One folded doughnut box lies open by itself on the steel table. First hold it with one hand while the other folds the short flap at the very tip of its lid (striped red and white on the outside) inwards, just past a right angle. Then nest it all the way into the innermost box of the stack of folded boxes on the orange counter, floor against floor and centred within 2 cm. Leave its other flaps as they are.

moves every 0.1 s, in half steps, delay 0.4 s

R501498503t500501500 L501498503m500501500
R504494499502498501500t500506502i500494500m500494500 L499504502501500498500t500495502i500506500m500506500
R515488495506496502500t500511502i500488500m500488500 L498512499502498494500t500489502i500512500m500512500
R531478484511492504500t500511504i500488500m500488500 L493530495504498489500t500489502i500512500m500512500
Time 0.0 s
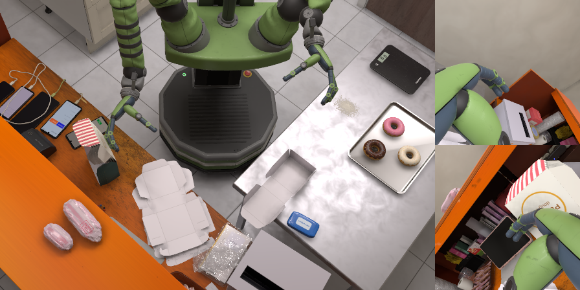C562 R460881459549517415413508451118t515472641i523610644m506610644e449790565 L593832481448528419415494552118t515527641i523390644m506390644e634783622

R552470472517488506500t500512501i500488500m500488500 L489548494509496482500t500492503i500512500m500512500
R574464459524482509500t500510500i500488500m500488500 L484570490512494472500t500490500i500512500m500512500
R588464449530476511500t500505498i500488500m500488500 L481588489515492465500i500512500m500512500
R599470444532472511500t500504499i500488500m500488500 L479600488516492461500t500495498i500512500m500512500
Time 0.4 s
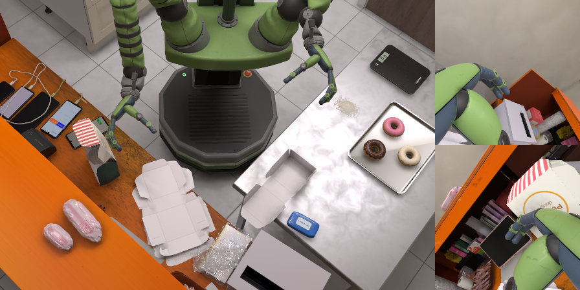C562 R461880459550519416414508450105t515481643i523601644m506602644e449790565 L593833481449530419415495552106t515520643i523399644m506399644e634782621

R602478441534468512500t500506501i500488500m500488500 L477606487517492459500t500495500i500512500m500512500
R606486440535468510500t500508499i500488500m500488500 L477608487517492459500t500493499i500512500m500512500
R604494440535466510500t500508499i500494500m500489500 L476608489519490460500t500490499i500512500m500512500
R606502440533466510500t500506500i500495500m500495500 L476608489519490460500t500493500i500505500m500505500
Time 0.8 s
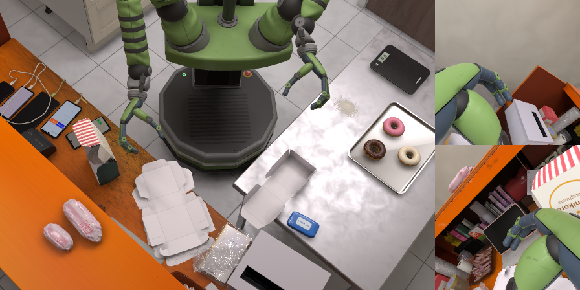C562 R472876452557532424418511443080t515491644i523586644m506587644e451787570 L591845479457542420413505549080t515508644i523414644m506414644e633782613

R604508440533466510500t500510501i500496500m500497500 L476608489519490458500t500491501i500504500m500504500
R605514438531466509500t500512502 L476610489517492457500t500488502i500502500m500502500
R605520438531466507500t500504501i500496499m500497499 L476610489517492457500t500499500i500501500m500501500
R605528438532466505500t500516502i499489497m500494498 L476610491517492459500t500490502i499508498m500505499
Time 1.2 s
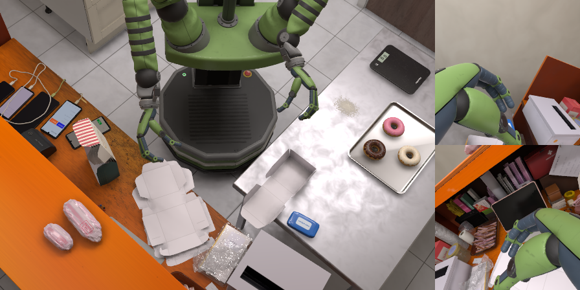C562 R489875443566548443429518432060t515498644i523574644m506572644e456787568 L589863477472557423413519546059t515502644i523429644m506429644e631782595

R605536438533466503500t500503500i500501500m500501500 L476610491517490459500t500498500i500501500m500501500
R605544438532466499500t500511501i500496499m500498500 L475610493517490457500t500496500i500499500
R603554437531468496500t500496499i501506502m500503501 L476612491517490457500i500498500m500499500
R599560442530470494500 L477606494518492462500t500486502i499508498m500504499
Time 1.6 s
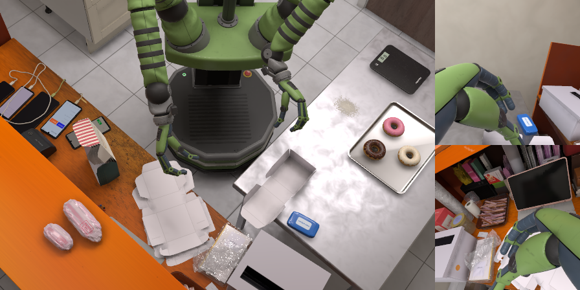C562 R507879435573559465441528424046t515508646i523569643m506569643e461790556 L586881475490569429417534545047t515493646i523431644m506431644e624786573

R591564448527472490500 L479598494515492465500t500498500i500499500m500499500
R572558458522478491500i500502500 L485578499513494471500
R553546470515484493500 L489558500510496478500
R534528482508492494500 L495534502
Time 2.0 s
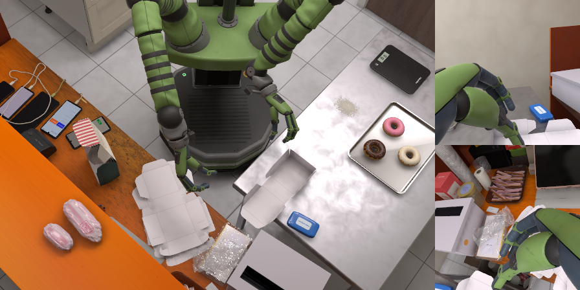C562 R523886426577564490455542421038t515515647i523567643m506569643e465800539 L583899474510576436424547545041t515489646i523433643m506433643e612795552

R518514492503496497500 L497516503503498492500
hold
R504500501
R501498503500500500500 L502500501500500500500
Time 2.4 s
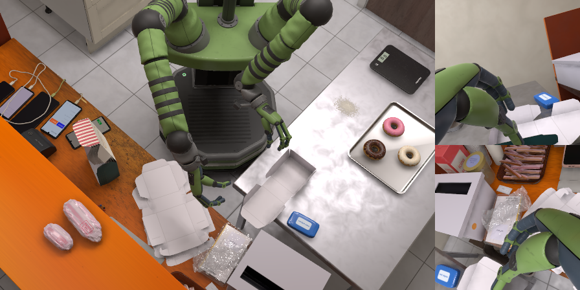C562 R535895420579561508467553422043t515512646i523570644m506570643e470815524 L581912473524578442431555546040t515487646i523432643m506432643e601805540

hold
Lt500499500
L504504499t500495500i500504500m500505500
L508510494
L518526485t500495500m500505500
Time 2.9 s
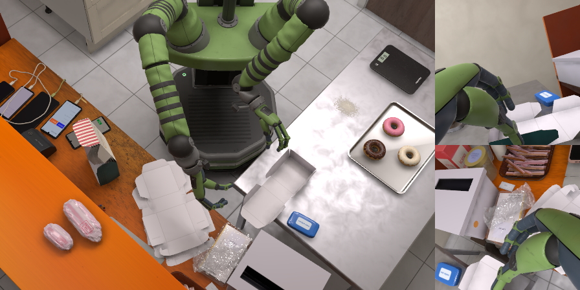C562 R536897419580560509468554422043t515512646i523571644m506570643e471818522 L581913473526578443432557546040t515487646i523432643m506432643e599807538

L528542476499502502500t499496500i500504500m500504500
L531556473
L530562475t500499500i500499500m501500500
L526562482t500495501i500501500m500501500e506550460
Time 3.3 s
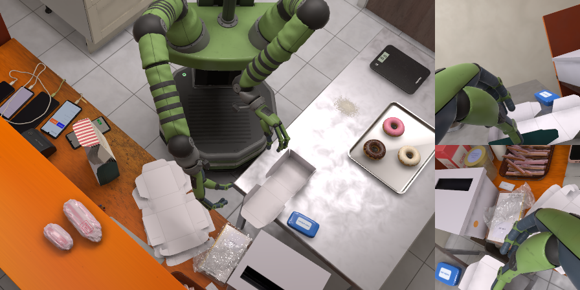C562 R536897420580560509468554422043t515512646i523571644m506570643e471818522 L582914473526578443432556546033t515482647i523435643m506435644e599807537

L519556488t500497500i500502500m500503500
L513544494t500496499i500504500m500505500
L508532496i500504500m500505500
L504518499t500498500i500504500
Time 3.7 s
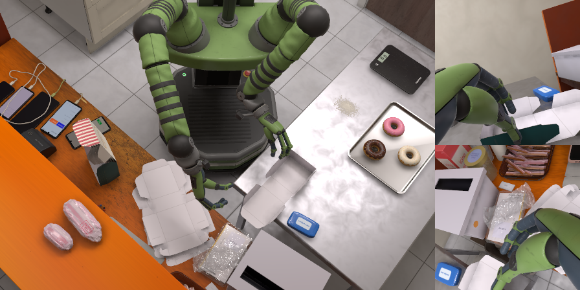C562 R536897420580560509468554422043t515512646i523571644m506570643e471818522 L586921469525578443432556547026t515479647i523438643m506439644e600812533

Li500504500
L502502501
Li500499500
Lt500496499i500504500m500505500
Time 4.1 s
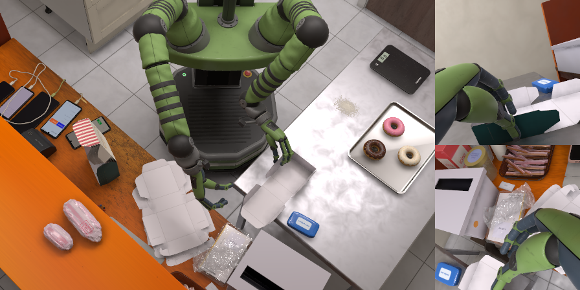C562 R536897420580560509468554422043t515512646i523571644m506570643e471818522 L588929467525578442432556547017t515474646i523441643m506443644e600818528

hold
Lt500495499m500505500
Lt500495499i500504500m500505500
Lt500495499i500504500m500505500
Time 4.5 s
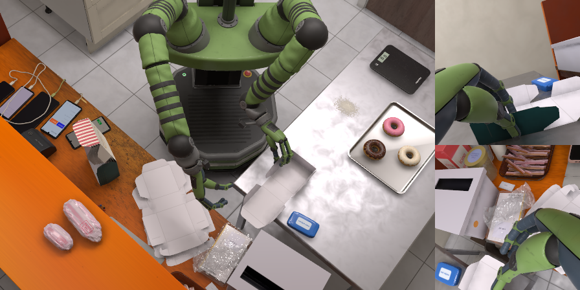C562 R536897420580560509468554422043t515512646i523571644m506570643e471818522 L589931467525578442432556547015t515474647i523444643m506445644e600819527

Lt499500500i500504500m500501500
Lt500499500i500501500m500501499
Lt500494499i499503498m500502498
Lt501487499i499505497m500504498
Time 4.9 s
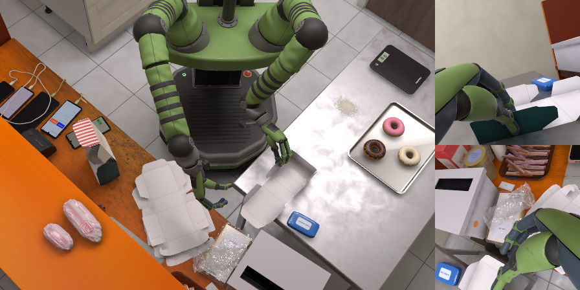C562 R536897420580560509468554422043t515512646i523571644m506570643e471818522 L589931467525578442432556547001t515466646i523449644m506451644e600819527

Lt501486499i498507497
Lm499505498
Lm499506498
Li499508497
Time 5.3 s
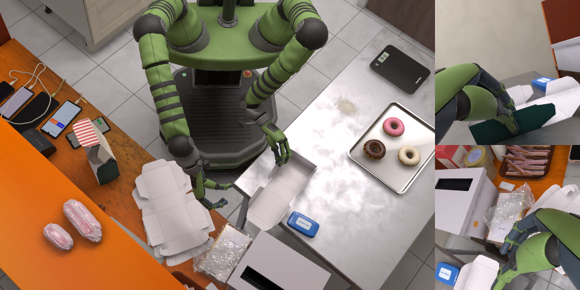C562 R536897420580560509468554422043t515512646i523571644m506570643e471818522 L589931467525578442432556547000t515464646i523450644m506451644e600819527

hold
hold
hold
hold
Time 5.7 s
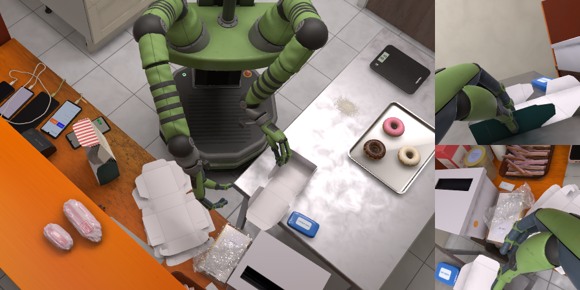C562 R536897420580560509468554422043t515512646i523571644m506570643e471818522 L589931467525578442432556547000t515463646i522450644m506451644e600819527

L501498503
hold
L501496504
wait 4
L500492500
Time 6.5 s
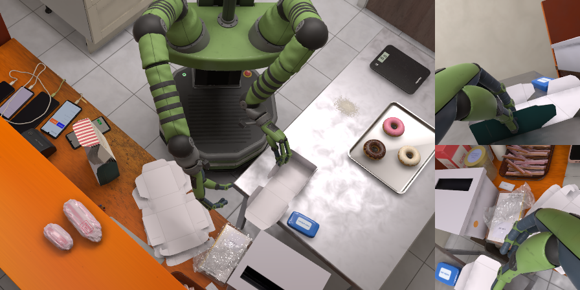C562 R536897420580560509468554422043t515512646i523571644m506570643e471818522 L589931467525578442432556547000t515464646i523451644m506452644e600819527

L499482502
L497464501
L493448502500502500500
L482434502498504499500
L470426502497506501500
L458428504497506501500
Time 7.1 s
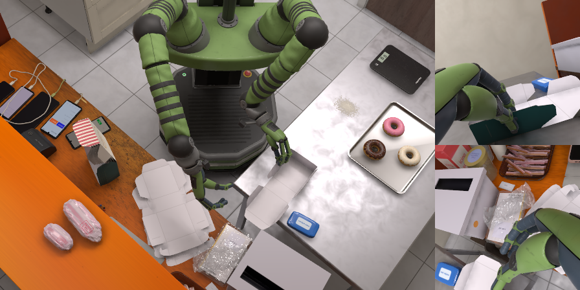C562 R536897420580560509468554422043t515512646i523571644m506570643e471818522 L589930467525578442432556547000t515464646i523451644m506452644e600818528

L453432502497508503500
L458448504
L467460503
hold
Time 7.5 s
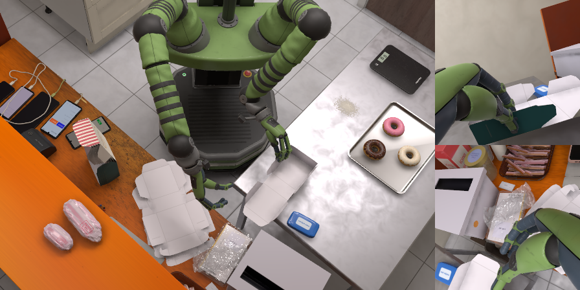C562 R536897420580560509468554422043t515512646i523571644m506570643e471818522 L586921467524578442432556548000t515464646i523451644m506452644e601812533

hold
L497494501500502500500
hold
hold
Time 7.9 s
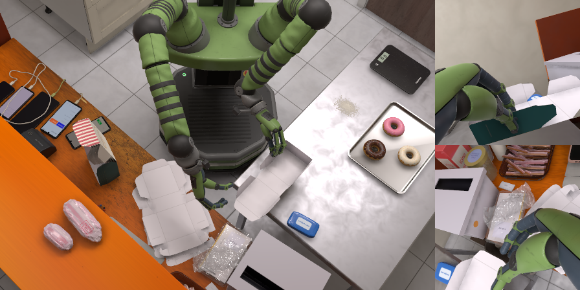C562 R536897420580560509468554422043t515512646i523571644m506570643e471818522 L579912467521577440433556549000t515464646i523451644m506452644e600807538

hold
R508506496
R514518490501498498500
R528540482
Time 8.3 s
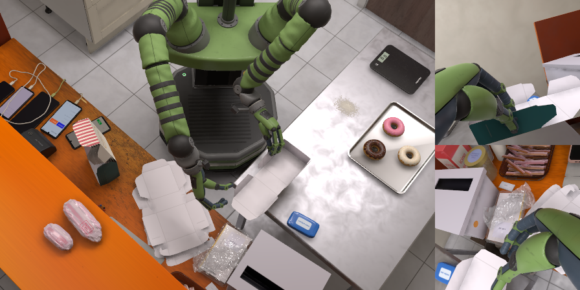C562 R536897420580560509468554422043t515512646i523571644m506570643e471818522 L578910467520577440434556550000t515464646i523451644m506452644e600806539

R539560474499496496500
R549574471499496496500
R549580469498496493500
R542576477
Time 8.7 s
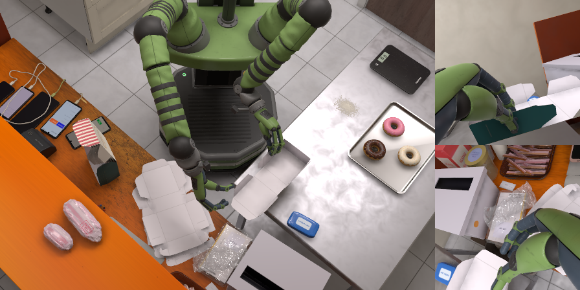C562 R538898419580559510469554422043t515512646i523571644m506570643e471819521 L578910467520577440434556550000t515464646i523451644m506452644e600806539

R532566488
R527550503496500499500
R524534517493500502500
R525518526488500504500
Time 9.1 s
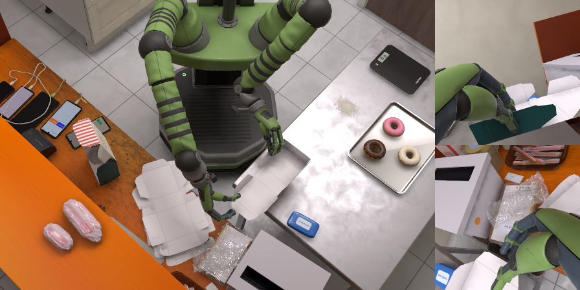C562 R545910414581557512472555422043t515512646i523571644m506570643e475828514 L578910467520577440434556550000t515464646i523451644m506452644e600806539

R523504530481500506500
R520496526473500510500
R517492523466502513500
R512490519460502516500
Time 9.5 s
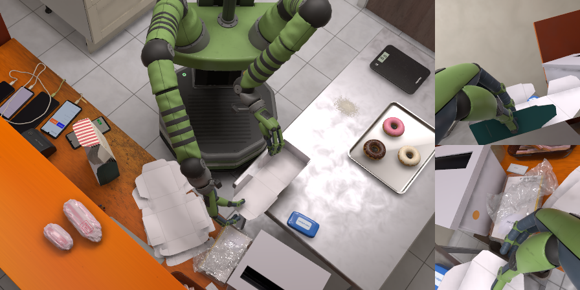C562 R549918414582557511473554420043t515512646i523571644m506570643e477834511 L578910467520577440434556550000t515464646i523451644m506452644e600806539

R507488515458502517500
R505486515456502516500
R506484513456502516500
R509484516456502516500
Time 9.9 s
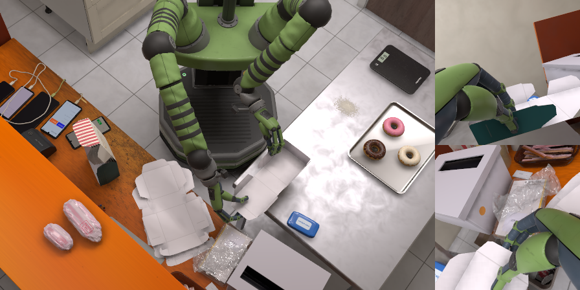C562 R552918417578562502470540414043t515512646i523571644m506570643e478829514 L578910467520577440434556550000t515464646i523451644m506452644e600806539

R512484519456502516500e565466525
R515486522460502516500e568470524
R517488523466502513500t499499500e565476521
R514490520475502510500e548486515
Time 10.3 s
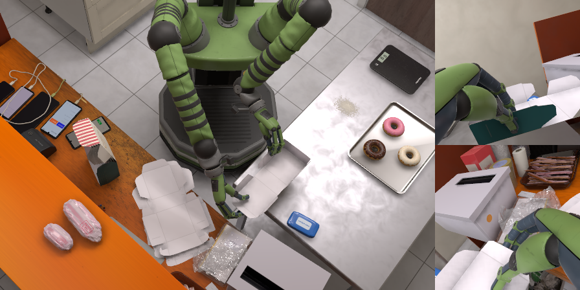C562 R553917418573567485467516407043t515512646i523571644m506570643e482821518 L578910467520577440434556550000t515464646i523451644m506452644e600806539

R511494517485500507500t500499500e533492510
R507496511492500504500
hold
hold
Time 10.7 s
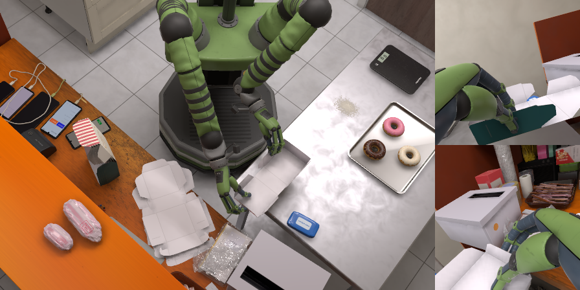C562 R554915420567568470466493406044t515511646i523571644m506570643e491816522 L578910467520577440434556550000t515464646i523451644m506452644e600806539

hold
hold
hold
hold
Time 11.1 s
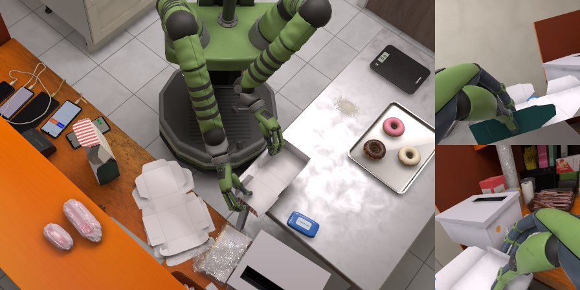C562 R555914422566568467466488407044t515511646i523571644m506570643e496814524 L578910467520577440434556550000t515464646i523451644m506452644e600806538

R501496504
hold
hold
hold
hold
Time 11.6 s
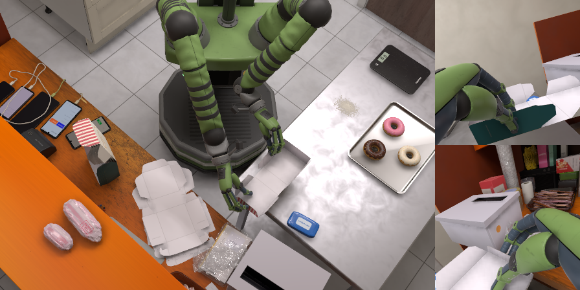C562 R555914422566568467465488407044t515511646i523571644m506570643e496814524 L578910467520577440434556550000t515464646i523451644m506452644e600806538

R498494499
R496486499
R492472499495496502500
R487456500490492505500
R482442504481486510500
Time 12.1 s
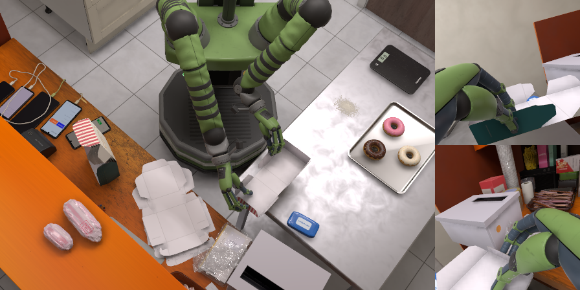C562 R555914422566568467465488407044t515511646i523571644m506570643e496814524 L578910467520577440434556550000t515464646i523451644m506452644e600806538

R480434508474482512500t500503500i500497500m500498500
R483432513469476516500t500505500i500495500m500495500 L501498503499504502500
R486440516464474517500m500496500 L501496504499508502500
R490450517462472518500t500509501i499494499 L502492505499518504500
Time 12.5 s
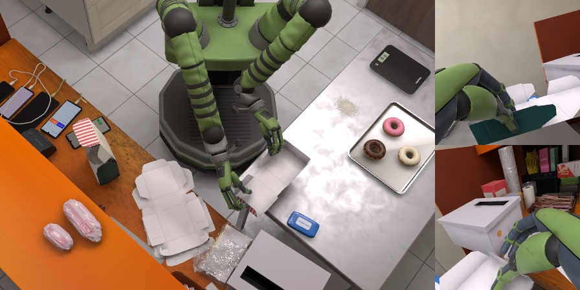C562 R554910421566568467468485407044t515511646i523571644m506570643e494813525 L578910467520577440434556550000t515464646i523451644m506452644e600806538

R494458517462470518500t500501500i500499500 L504490508501528504500
R498464518462470518500 L505486510502538507500
R498464518462470518500 L504486512503546510500
R497466520462470518500 L504484512502550511500t502487499m500506497
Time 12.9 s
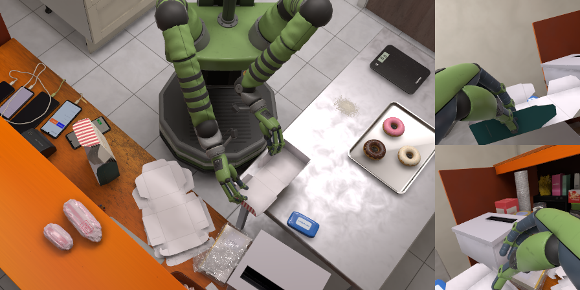C562 R551900423564567463481467408035t515516647i523566644m506566643e488808528 L578910467518577439435556552000t515464646i523451644m506452644e601805539

R497466520464470519500 L504484512502550511500
R494466521464470519500 L506484513502550511500
R496464524464470519500e483496507 L507484511502550511500
R492464529464468517500e482494508 L505484510502552511500
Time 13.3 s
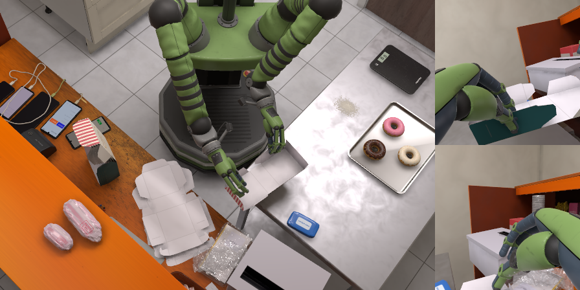C562 R551894425563566459500447415033t515517647i523565644m506566643e483807529 L578909468503578438444553564000t515464646i523451644m506452644e608801543

R490464533464468517500 L505484510503552510500
R490464535466468518500 L503484510503552510500
R489464536466468518500 L503484510503552510500
R489464536466466518500 L504484508502552511500
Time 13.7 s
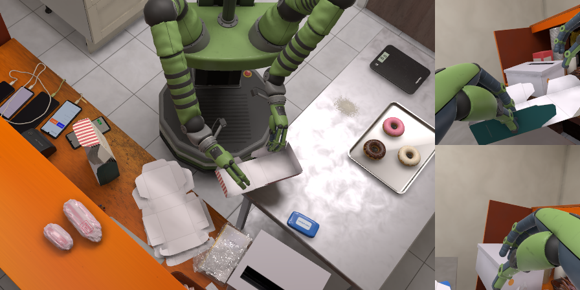C562 R550889428563564456519432429034t515517647i523565644m506566643e479807530 L577906470481579441461549578000t515464646i523451644m506452644e620797551

R488468538466466518500 L504484508502552511500
R487472538468466518500 L504484506502552511500
R486474540468466518500 L504484506502552511500
R486474540468464518500 L504484506502552511500
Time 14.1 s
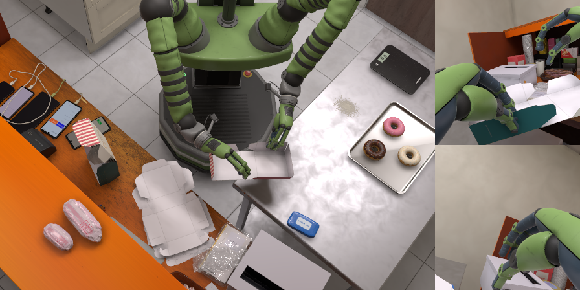C562 R548883433565561455537423448034t515517647i523565644m506566643e476805532 L576904471462578450482546587000t515464646i523451644m506452644e631796558

R487478542470464519500 L504486506502552511500
R485480541470462519500 L503486503502550511500
R483482543472462520500 L503486503503550510500
R482486545471462522500 L501486503503550510500
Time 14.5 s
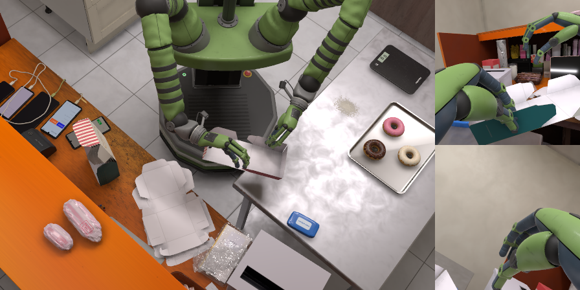C562 R546879439567560456552420471034t515517647i523565644m506566643e473803534 L576902473445576464504545589000t515464646i523451644m506452644e641797562

R480488544473462522500 L501486503503552510500
R479490546473462522500 L499486504502552511500
R479490546476460521500 L498488506502552511500
R477492547476460521500 L498488506503552510500
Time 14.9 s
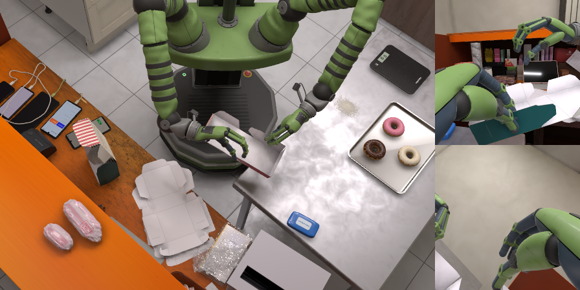C562 R544876445569560460564423496034t515517647i523565644m506566643e471802536 L575899474434573482526545586000t515464646i523451644m506452644e650803563

R476494544477460522500 L496488505503552510500
R476496543479462522500 L496488505504548508500
R480498539482466521500 L496490505504544508500
R484498533488472517500 L496492505502534505500
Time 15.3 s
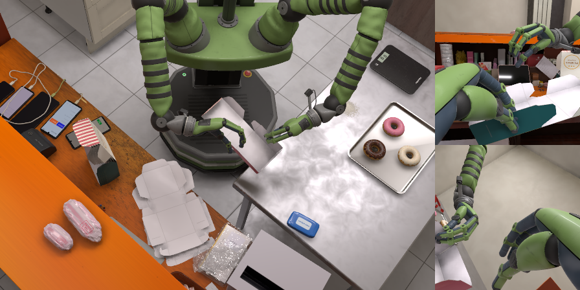C562 R541875452570563465571433521034t515517647i523565644m506566643e469801538 L575897475427569502546546576000t515464646i523451644m506452644e654808558

R487498523492480512500 L499494504502524505500
R493498514495488507500 L499496504501514503500
hold
hold
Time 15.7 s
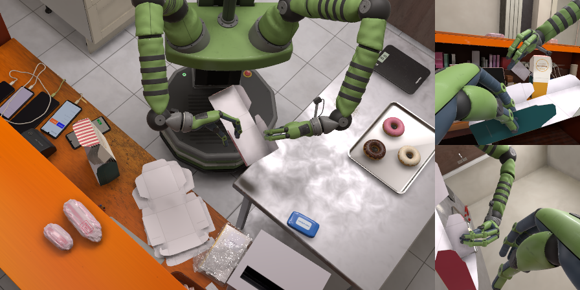C562 R538875459569567472572445542034t515517647i523565644m506566643e469800539 L574895477427565522562548563000t515464646i523451644m506452644e652814550

hold
hold
hold
hold
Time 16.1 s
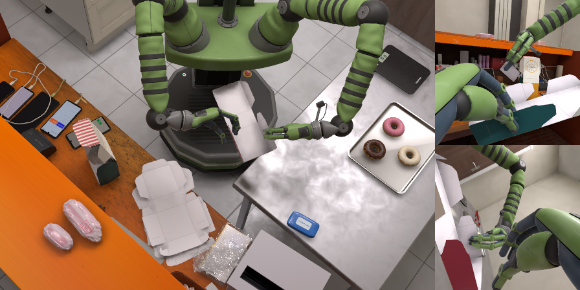C562 R536875461568569474571449549034t515517647i523565644m506566643e470799540 L574895478429564528566548558000t515464646i523451644m506452644e651816547

L497498501
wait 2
R504506508t500501500
R512516515t500505501i499497500m500499500
R521534524499500502500t500502500i500498500m500498500
R530548530t500502500m500499500
R530560528t500505500i500497499m500498500
R526566522t500504500i500495500m500496500
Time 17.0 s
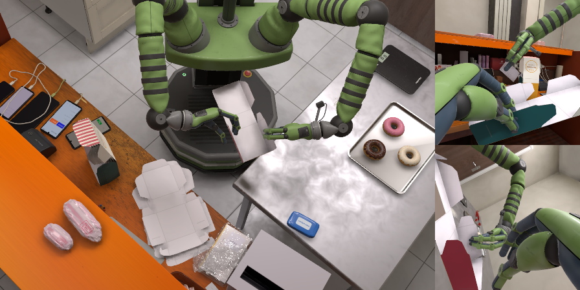C562 R537875462568569474571449549033t515517647i523565644m506566643e470799540 L574895478429564528566548558000t515464646i523451644m506452644e651816547

R521562514t500504499m500496500
R514554507t500503499i500496500m500496500
R509540503t500503500i500496500m500496500
R506528502m500496500
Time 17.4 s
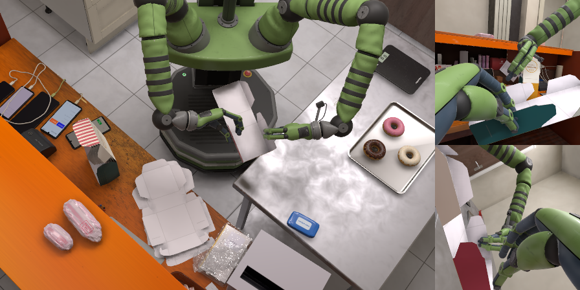C562 R541883466567569474571449549025t515522647i523562643m506564643e471800539 L574895478429564528566548558000t515464646i523451644m506452644e651816547

Rt500504500i500499500m500499500
R501506503t500508500i499497499m500500499
Rt500501500i500499500m500499500
Ri500498501m500498501
